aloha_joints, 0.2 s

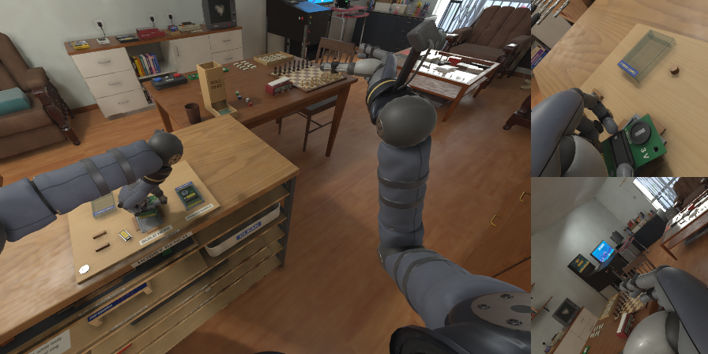R joints 33 26 6 135 1 -79 103, 553 -338 389, 95 32 -1, 32 -94 10, 96, tips 15 -12 123, 21 106 124, 4 106 125, -13 107 122, -28 104 102. L joints 83 20 -92 78 63 -115 147, 582 173 45, 3 1 -100, 2 -100 0, 22, tips 17 -21 107, 17 -71 108, 6 -45 63, -10 -42 56, -22 -42 51. Torso joints 646. Base. Camera 128 -25 530, 68 -22 -70, -30 -95 0
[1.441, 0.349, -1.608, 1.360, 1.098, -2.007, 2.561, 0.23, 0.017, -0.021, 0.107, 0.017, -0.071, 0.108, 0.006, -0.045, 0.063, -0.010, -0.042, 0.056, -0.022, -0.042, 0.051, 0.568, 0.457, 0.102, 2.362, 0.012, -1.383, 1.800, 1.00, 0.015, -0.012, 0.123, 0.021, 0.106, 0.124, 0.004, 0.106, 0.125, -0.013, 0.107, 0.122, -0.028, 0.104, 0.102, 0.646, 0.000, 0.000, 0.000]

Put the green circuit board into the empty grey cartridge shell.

[1.488, 0.328, -1.692, 1.297, 1.289, -2.007, 2.785, 0.07, 0.017, -0.026, 0.106, 0.018, -0.066, 0.107, 0.006, -0.045, 0.063, -0.011, -0.042, 0.056, -0.021, -0.041, 0.052, 0.577, 0.459, 0.101, 2.361, 0.015, -1.389, 1.798, 1.00, 0.015, -0.012, 0.123, 0.021, 0.106, 0.124, 0.004, 0.106, 0.125, -0.013, 0.107, 0.122, -0.028, 0.104, 0.102, 0.643, 0.000, 0.000, 0.000]
